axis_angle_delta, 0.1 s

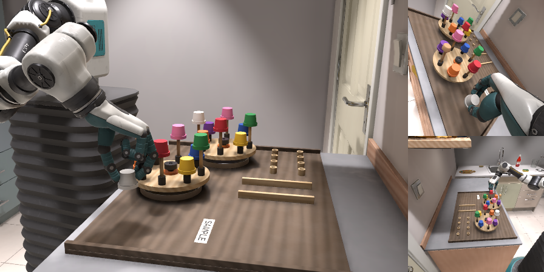R 489 -505 97, 2 0 -100, 71 71 1, 24, tips 15 27 124, 24 65 125, 6 66 125, -10 41 59, -22 41 54. Base. Camera 866 -1086 350, -36 90 -26, 93 37 0

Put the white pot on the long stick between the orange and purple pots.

position: -1.3 3.2 4.1; rotation: 0.09 0.04 1.00 6.0; gripper: 0.9; thumb: 0.1 0.8 -0.2; index: 0.0 -0.3 -0.1; middle: 0.0 -0.2 -0.1; ring: 0.0 0.1 -0.1; little: 0.0 0.0 -0.1
base: 0.0 0.0 0.0
